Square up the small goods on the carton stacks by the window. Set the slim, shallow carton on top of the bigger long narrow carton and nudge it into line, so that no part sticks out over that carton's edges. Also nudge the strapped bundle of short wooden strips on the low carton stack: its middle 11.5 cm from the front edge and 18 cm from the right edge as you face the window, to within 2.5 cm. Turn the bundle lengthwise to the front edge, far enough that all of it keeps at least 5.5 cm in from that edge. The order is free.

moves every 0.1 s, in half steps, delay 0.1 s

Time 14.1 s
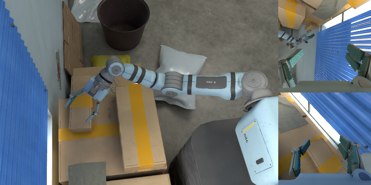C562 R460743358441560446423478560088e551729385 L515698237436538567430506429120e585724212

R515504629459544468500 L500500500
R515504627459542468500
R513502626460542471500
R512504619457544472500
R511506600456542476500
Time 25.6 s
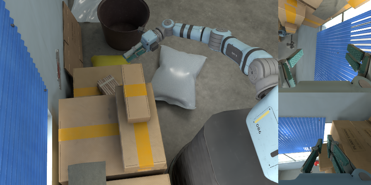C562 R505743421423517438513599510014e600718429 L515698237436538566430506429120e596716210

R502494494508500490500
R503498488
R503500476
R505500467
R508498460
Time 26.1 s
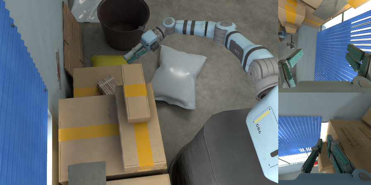C562 R505742417424524439519597515014e604712433 L515698237436538566430506429120e596716210

R510498454
R510498448
R511498440
R512498438
R513498441
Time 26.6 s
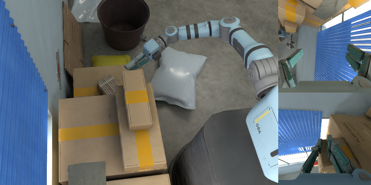C562 R508742404424524440519597515014e608709435 L515698237436538566430506429120e596716210

R513498441
R511500440
R511500440
R511498442
R511498453
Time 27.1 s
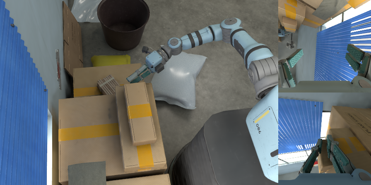C562 R511742387424524440519597515014e611711435 L515698237436538566430506429120e596716210

R507498466
R498498495
R487494527
R474490563
R464488589500500500540
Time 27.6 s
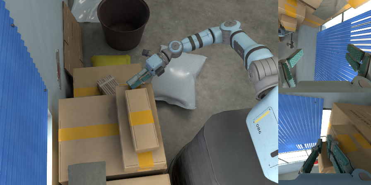C562 R510741387424524439519597515014e610712434 L515698236436538566430506429120e596716210

R468498578507502503540
R477512551517504507540
R476532544530506510532
R467552556546510514500
R458574571562512512500
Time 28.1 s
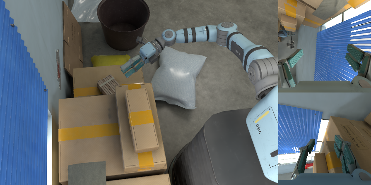C562 R502744404422529444514595529059e606714433 L515698237436538566430506429120e596716210

R455588585572514510500
R456596586575514502500
R462600577574514498500
R468600567575510491500
R473596556571508484500
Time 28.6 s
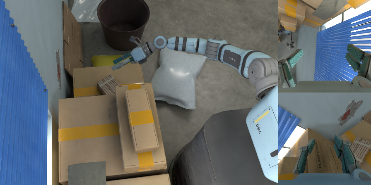C562 R492767423417550476514562577059e598726423 L515698237436538566430506429120e596716210

R476592544571504479500
R476584531570500477500
R481568514562496475500
R484554502555494475500
R488536497542494481500
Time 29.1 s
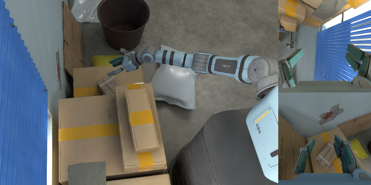C562 R486788431427568509518506598059e584732408 L515698237436538566430506429120e596716210

R491520496527494487500
R495508496514496493500
hold
R500500500503500499500
hold
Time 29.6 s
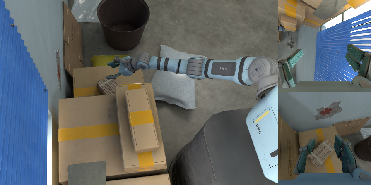C562 R484792430433572519514488598059e577733401 L515698237436538566430506429120e596716210

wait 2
R500502500
R500506500e500506500 L500498500
R500510500e502512501
R502516501e502520501 Le492508499
R502522501e500522500 Le489510500
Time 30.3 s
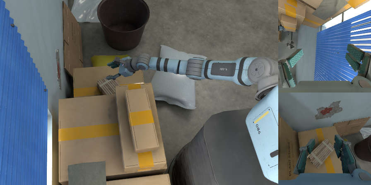C562 R484793430433572519514488598059e577734401 L515698237436538566430507429120e595716210

R500526500e500528500 Le487512499
R500530500e500532500 Le485514500
R500534500e500536500 L500498500e485514500
R500538500e500538500 Le482514501
R500542500e498542499 Le481516503
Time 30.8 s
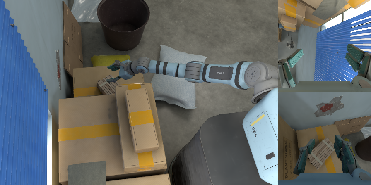C562 R484802430433572519514488598059e577743401 L515698236436538566430506429120e591720211

R500544500e498544499 Le481516503
R499542502e498542499 Le481514503
R500544500e498542499 Le481514503
R500546500e497542497 Le483514504
R500546500e497540497 Le483512504
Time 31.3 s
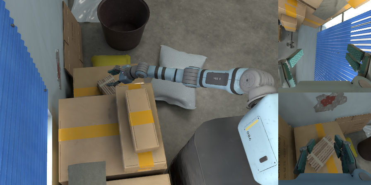C562 R484812430433572519514488598059e577752401 L515698237436538567430507429120e587723211

R500544500e497540497 Le483512506
R500542500e498542499 L500500500e484510507
R500540500e500544500 Le484510507
R500538500e502544501 Le484510507
R500536500e504544502 L500500500e486508507
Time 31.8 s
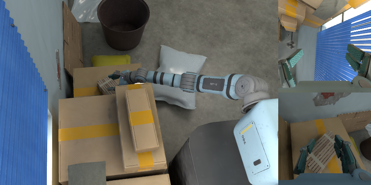C562 R484824430433572519514488598060e576762401 L515698237436538567430507429120e583725213

R500532500e505544504 Le488508508
R500526500e503536503 Le491506507
R500522500e502528501 Le493506506
R500518500e500518500 L500500500
R500514500e500514500
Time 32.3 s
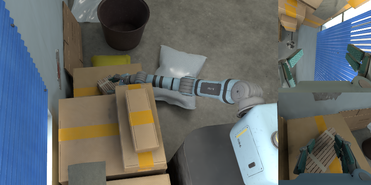C562 R484831430433572519514488598060e577772401 L515698237436538567430507429120e580726215

R500508500
hold
hold
hold
hold
R503510503
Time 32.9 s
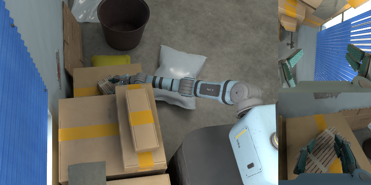C562 R484833430433572519514488598060e577774401 L515698237436538567430506429120e579727215

R504520506499500497500
R502520505
R501514503
R502512501
R500514500
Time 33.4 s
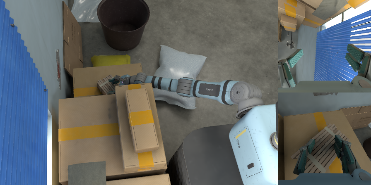C562 R485837431433572519514488598060e575772400 L515698236436538567430506429120e579727215

R500516500
R501520498 L497502503
R506522500499502497500
R512520503
R526520511498504495500
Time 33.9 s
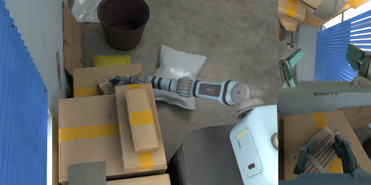C562 R485837432433572519514488598060e574772400 L516698236436538567430506429120e579727215

R542522515499506493500
R554520520497508490500
R554520522498508488500
R551520523498506488500
R549520522497506490500
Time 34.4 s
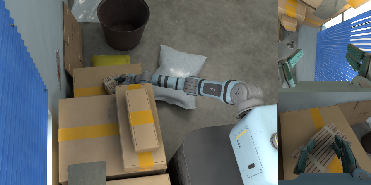C562 R494837435436574521519489598059e585776406 L516698236436538567430506429120e579727215

R551520523499508491500
R551518523499508491500
R551518523497506490500
R553518524497506490500
R551518523497506490500
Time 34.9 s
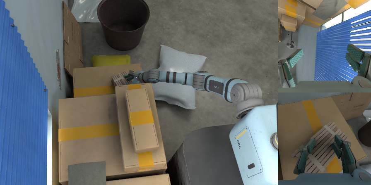C562 R506837440440577523524490597059e596776414 L515698236436538567430507429120e579727215

R549518522497506490500
R540516518499506491500
R531518515499506491500
R516518509
hold
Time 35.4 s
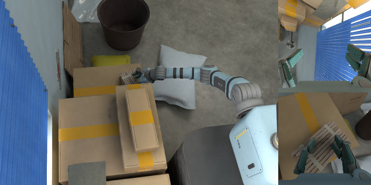C562 R516837444445580524528491595059e604773420 L515698236436538567430506429120e579727215

R505516504
hold
R499504502500500500539
R504502502501500498500
R509498504502498496500
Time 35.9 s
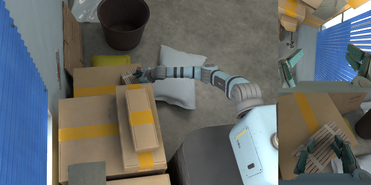C562 R517837445445580524529491595063e605773420 L515698236436538567430506429120e579727215

R529490508499492497500
R551482512496482498500
R571484516492474499500
R584490517489468500500
R578496516491468501500
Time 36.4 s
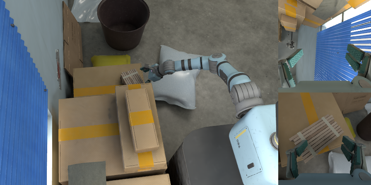C562 R529834447443581514515494599100e613763430 L515698237436538567430506429120e579727215

R568500514491472501500
R555504514494478500500
R543524515496484498500
R532552513499490497500
R514566503500496496500
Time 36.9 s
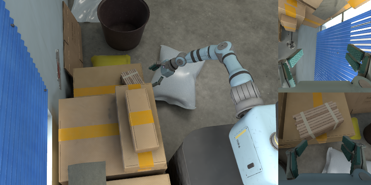C562 R544838451442581498495499600100e619750436 L515698236436538567430506429120e579727215

R501566498
R482552491500500496500
R468532483
R461514478
R462504476
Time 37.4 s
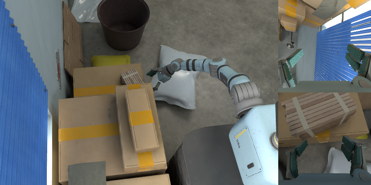C562 R540851449444583496493501600100e615768426 L515698237436538566430506429120e579727215

R460502475
R459500475
R458502476
R461500480
R462500482 L500500500
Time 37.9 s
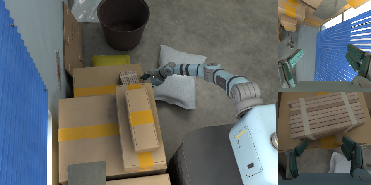C562 R530851443445583496493500600100e609772422 L515698237436538566430506429120e579727215

R464500483
R468502487
R479502489
R498498495
R514494502502500501519
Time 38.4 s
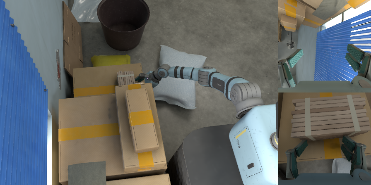C562 R523851439445583496494500600100e602775418 L515698237436538566430506429120e579727215

R537480509
R556460512501496498500
R563438510499490497500
R561424510500488496500
R550430503498488495500
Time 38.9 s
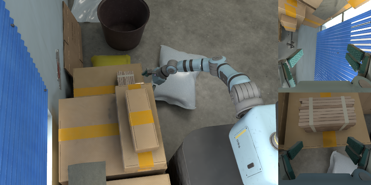C562 R534841441445584496491499600120e614766428 L515698237436538567430506429120e579727215

R533450498498490495500
R518472499
hold
R503498499498498499500
hold
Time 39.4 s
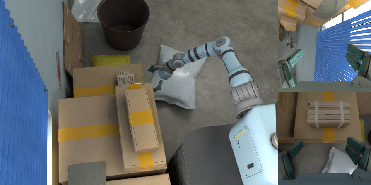C562 R540832442448585493485499599120e615744438 L515698237436538566430506429120e579727215

R500500500
hold
hold
hold
hold
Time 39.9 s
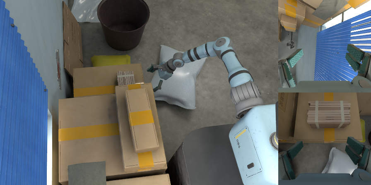C562 R540832442448585492485500599120e615744438 L515698237436538567430506429120e579727215

hold
hold
hold
hold
hold
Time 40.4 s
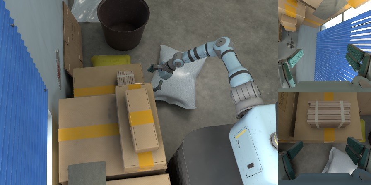C562 R540832442448585492485500599120e615744438 L515698237436538567430506429120e579727215

done
